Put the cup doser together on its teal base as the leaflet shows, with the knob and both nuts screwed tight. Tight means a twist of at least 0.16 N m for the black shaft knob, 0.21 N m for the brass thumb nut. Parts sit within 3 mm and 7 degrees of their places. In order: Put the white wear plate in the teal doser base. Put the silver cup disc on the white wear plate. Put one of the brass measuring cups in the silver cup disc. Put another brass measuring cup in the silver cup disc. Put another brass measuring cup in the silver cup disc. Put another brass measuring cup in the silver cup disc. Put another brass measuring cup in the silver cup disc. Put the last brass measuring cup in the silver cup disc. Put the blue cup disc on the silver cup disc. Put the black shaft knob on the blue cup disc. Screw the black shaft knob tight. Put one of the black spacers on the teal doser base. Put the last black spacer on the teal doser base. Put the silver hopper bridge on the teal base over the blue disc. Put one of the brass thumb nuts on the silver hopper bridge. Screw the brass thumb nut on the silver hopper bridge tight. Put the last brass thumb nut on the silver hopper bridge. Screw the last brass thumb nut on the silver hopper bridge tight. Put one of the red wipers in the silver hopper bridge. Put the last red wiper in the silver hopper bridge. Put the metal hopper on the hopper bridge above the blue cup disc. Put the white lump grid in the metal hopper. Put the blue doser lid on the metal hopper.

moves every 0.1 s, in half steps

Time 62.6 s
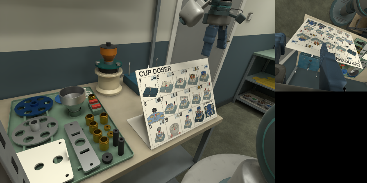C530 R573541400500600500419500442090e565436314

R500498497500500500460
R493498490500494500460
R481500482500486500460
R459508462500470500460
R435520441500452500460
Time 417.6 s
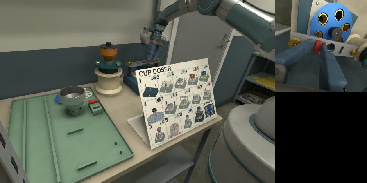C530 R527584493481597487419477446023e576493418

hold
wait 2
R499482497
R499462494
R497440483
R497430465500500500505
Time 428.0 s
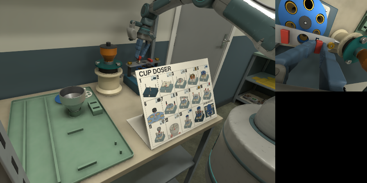C530 R507576480481597487419477446017e567487410

hold
hold
hold
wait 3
R502504497
R501512498
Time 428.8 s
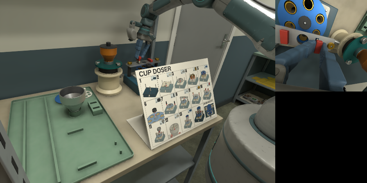C530 R507577480481597486419477446017e567488410

R499520497
R499520497
R502520497
R502518497
R502516497
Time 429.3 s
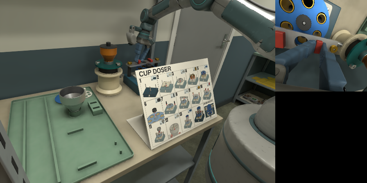C530 R507582480481597486419477446017e566490411

R502512497
R501506498
hold
hold
R502498497500500500514
R502498497500500500506
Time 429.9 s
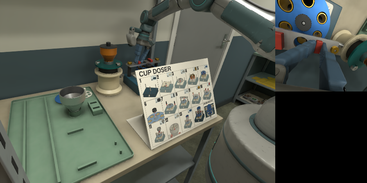C530 R507584480481597487419477446020e566490411

hold
hold
R503502499
hold
hold
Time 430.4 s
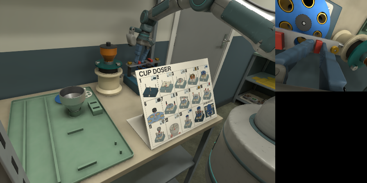C530 R507584480481597487419477446023e566490411

hold
R501482496
R501462496
R501430496502498501500
R501412488503494499496
R493426452504488498500
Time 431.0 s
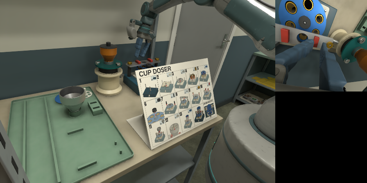C530 R507571479481597487420477445023e567484408

R487456410505486496500
R483484384505486496506
R482498375505486496500
R474508376505486497500
R468508378504486495500
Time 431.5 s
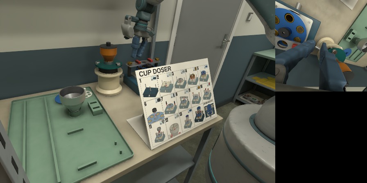C530 R501567451485598491427483434019e566463390

R461508382504486496500
R452508385504486496500
R443508390504486496500
R436508395503486497500
R432508397503486497500
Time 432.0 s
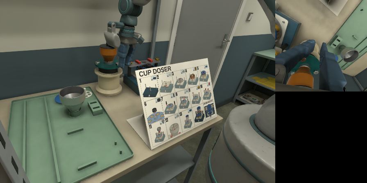C530 R487570422490599494436489424019e558458375

R428508401503486497500
R420508405503486497500
R415508412505486496500
R408508418504486495500
R403508426502486496500
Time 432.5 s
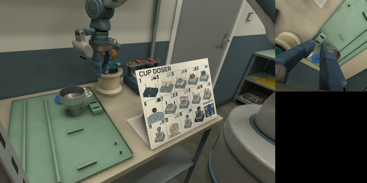C530 R462573395496600497447495416019e541468362

R398508435502486499500
R395508440503486498500
R398508443503488498500
R406512449504488498500
R441532468502490499500
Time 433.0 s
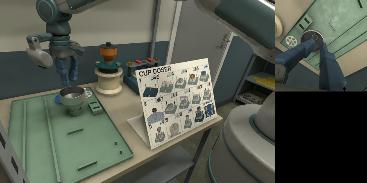C530 R437576382500600499456499410019e526487356

R478552486500494500500
R499546498
R503526501501498502500
R504510500
hold
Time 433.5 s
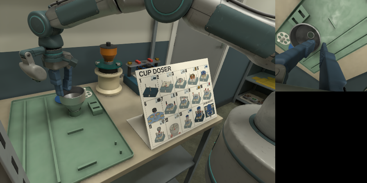C530 R434586380500600500459500409019e522496356

hold
hold
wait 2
R505496502
hold
hold
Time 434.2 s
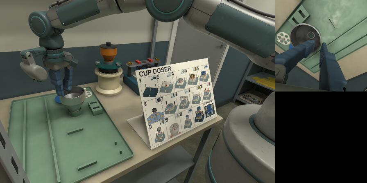C530 R434586380500600500459500409019e523495356

hold
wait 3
R504510498
R503524497
R503540497
R502544499
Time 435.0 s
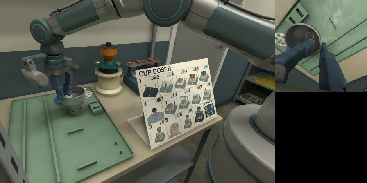C530 R434593380500600500459500409019e522498356

R503536501
R503520501
R504508500
hold
hold
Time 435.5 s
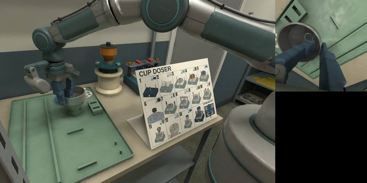C530 R434597380500600500459500409019e521501356

R504496500500500500481
hold
hold
hold
R502494499
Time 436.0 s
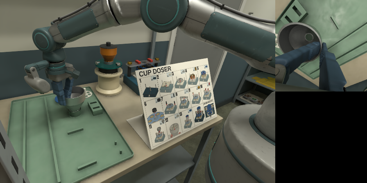C530 R434597380500600500459500409004e521501356

R502480499
R504464498
R504448498
R505442498
R504450498
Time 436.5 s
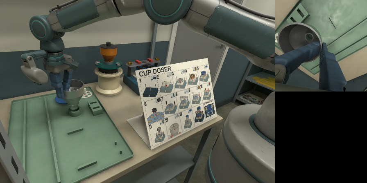C530 R434586380500600500459500409004e522496356

R504464500
hold
R503490501
hold
hold
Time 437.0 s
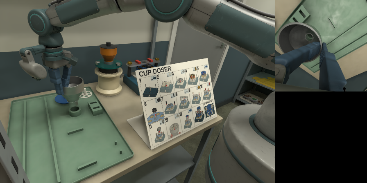C530 R434585380500600500459500409004e523496356

R505480498
R504458498
R504422500
R512400501
R536392512
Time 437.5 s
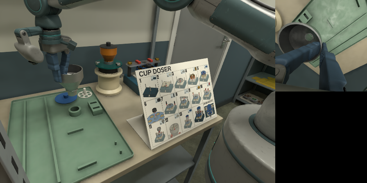C530 R436566381500600500459500409004e527485355

R564406526
R592438540500498500500
R611470547
R617488553
R615488559
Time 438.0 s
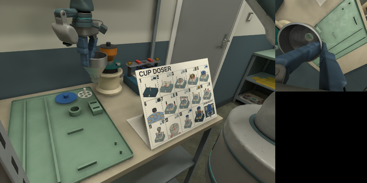C530 R460558393499600499460499408004e543464359

R612490567
R606490574
R599490581501498497500
R593488588
R589490595
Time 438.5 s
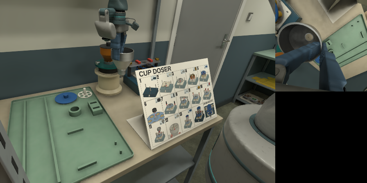C530 R489556416499600499461499408004e561452368

R583490598
R576490602
R571488607
R563490612504498498500
R555492614
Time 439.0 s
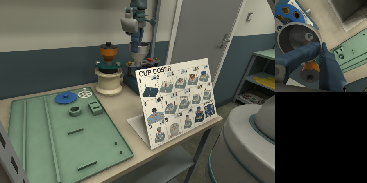C530 R505555442500600499462499408004e567453378

R545492618
R537490621
R532490619
R528496610
R521512578503498501500
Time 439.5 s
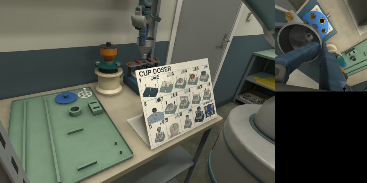C530 R513554473500600499462500408004e568467395

R513530547
R505532517
R501522504
R501510497
hold
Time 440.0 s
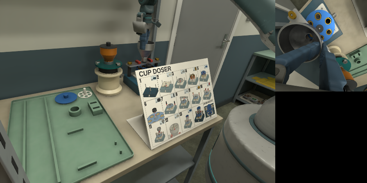C530 R514561477500600500463500407004e567472400

hold
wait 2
R501496497
R499496496
hold
R500496496
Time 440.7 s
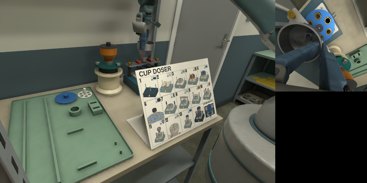C530 R514561476500600500463500407004e567472400

hold
hold
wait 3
R502502499
R502510499
R502512499
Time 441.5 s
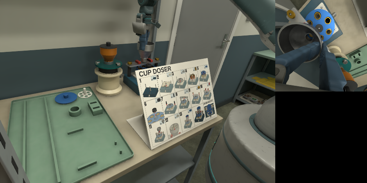C530 R514562476500600500463500407004e567473400

R502510499
hold
hold
hold
hold
R501504497
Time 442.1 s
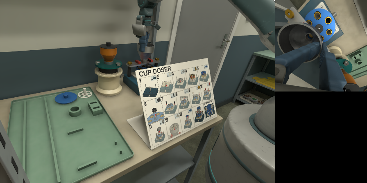C530 R514564476500600500463500407004e567474401

R503512497
R503516497
R502514499
R502510499
R501506497
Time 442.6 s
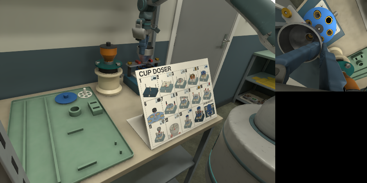C530 R514568476500600500463500407004e566475401

R501502497
hold
hold
R502498499498500501514
R502498499498500501511
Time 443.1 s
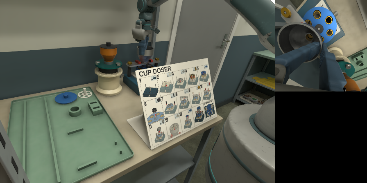C530 R514569476500600500463500407004e566475402

hold
hold
hold
hold
R503496497
hold
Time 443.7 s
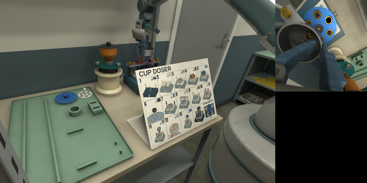C530 R514569476500600499463499407017e566475402

hold
hold
R501482497
R501460497
R501426497
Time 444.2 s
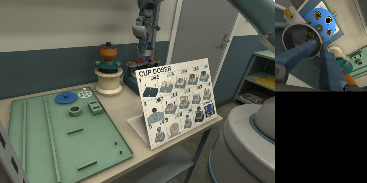C530 R514564476500600499463499407017e566474401

R501406497
R501404497
R501420497
R501444497
R501466497
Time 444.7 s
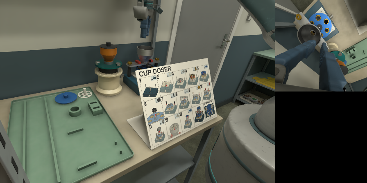C530 R514544476500600500463499407017e568469398

R501484497
hold
R504498499
hold
hold
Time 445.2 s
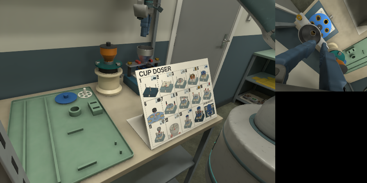C530 R514543476500600499463499407017e568469398

hold
B500503500
B500514500
B499529500
R494498491502500499500 B498543500
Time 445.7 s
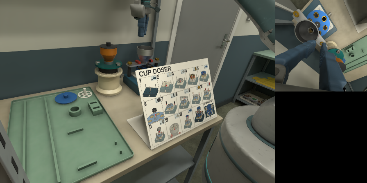C530 R508543472499600499463499407017e563469395

B498553500
B498558500
B498559500
B498555500
B498547500
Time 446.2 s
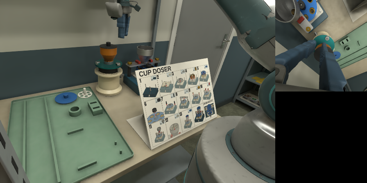C530 R483543454500600500463500407017e540469378

B498535501
B499519501
R507496501
hold
hold
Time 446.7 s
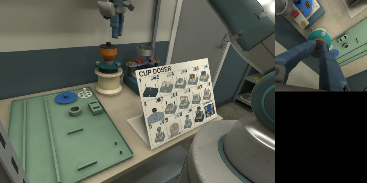C530 R478542451500600500463500407017e532469372

hold
hold
hold
hold
R491496493500506500505
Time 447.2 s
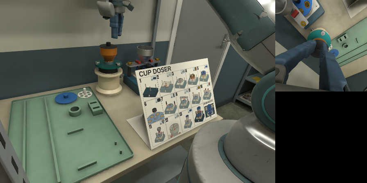C530 R477542450500600500462500407017e532469372

R475494486502514499500
R445496473502528499500
R419498462504540500500
R399502456504550500500
R394506454504554500500
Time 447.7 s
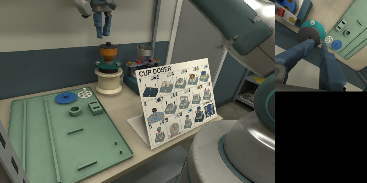C530 R458542442501600502434502425022e523475370

R395520455506560501500
R404536457506564500500
R424560464506568502500
R443582474507568504500
R469600486507564503500
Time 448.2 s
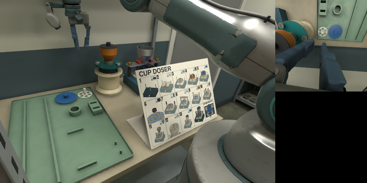C530 R436561433504600507402505481022e506495367

R488612492507560504500
R500618498507558505500
R504616498508556505500
R506612500506552504500
R504604499507548505500
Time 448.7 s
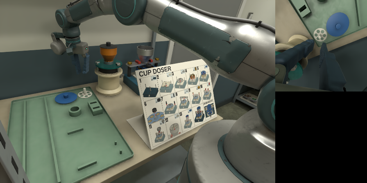C530 R435589433505599510404503527022e504501367

R504586501505536505500
R504566501503524503500
R505544502
R505526502
R504508500
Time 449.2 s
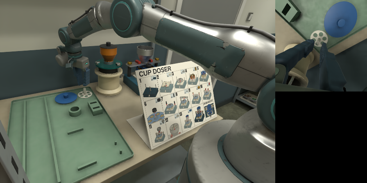C530 R435603434505599511409500541022e502509369

hold
hold
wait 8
R505496498
hold
hold
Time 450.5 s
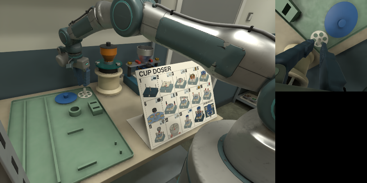C530 R436603434505599511409500541022e502509369

hold
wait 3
R504510500
R507524501
R508540503500502500500
R506542504
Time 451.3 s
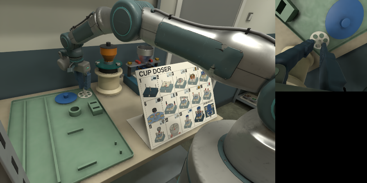C530 R436610435506599511409501542022e502512369

R505536502
R505522502
R504508500
hold
hold
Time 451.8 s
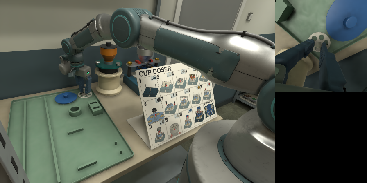C530 R437614435505599511409501542022e501517370

R504496498501500502478
hold
hold
hold
R504494498
R504482498
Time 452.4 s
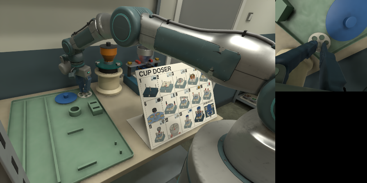C530 R436614435505599511409500542012e502516370

R504468498
R505450498
R504442498
R504450498
R504468498
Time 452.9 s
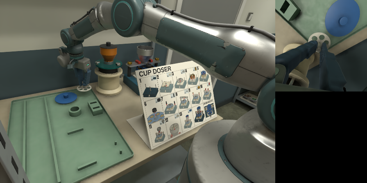C530 R437603435505599511409500542012e503508369

R504484498
hold
hold
R507484492500498500500
R511468482500496500500
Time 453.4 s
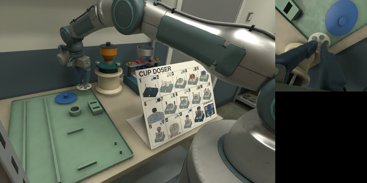C530 R437601435505599511409500541012e503506369

R518440463500494500500
R528420449500492500500
R533402440500488500500
R538398439497488499500
R549396447497488499500
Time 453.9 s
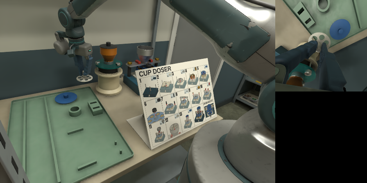C530 R444578420503599512405499532012e513473357

R561398464497486499500
R577404485497486499500
R591414505498486499500
R600426525498486499500
R602436540498488500500
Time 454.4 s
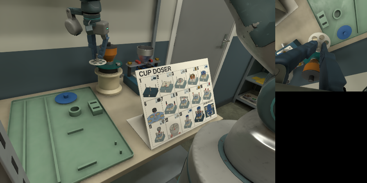C530 R466556420501599511402499519012e531453352

R602442548498488500500
R602446554500488498500
R597454563500488498500
R591466576500488498500
R583478589500488500500
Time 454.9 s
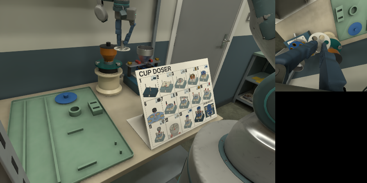C530 R489545435500599511400499509012e542449356

R575488597502488500500
R567496604502488500500
R561504605502488500500
R557512607502488500500
R552518606502488500500
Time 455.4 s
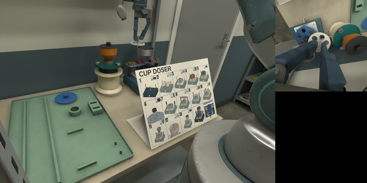C530 R506545463498599510400498498012e547459372

R548524603502488500500
R544526596502488500500
R537524581502490500500
R527522561502494500500
R514520534504496500500
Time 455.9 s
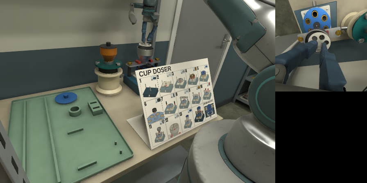C530 R517552486497599510401498488012e550481390

R505518511
R500508498
hold
hold
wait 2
R499496496
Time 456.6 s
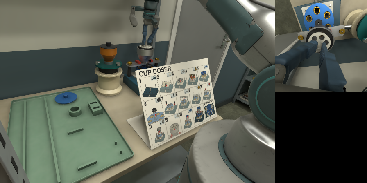C530 R518555488497599511401498487012e550482391

R495498495
R495498493
hold
hold
hold
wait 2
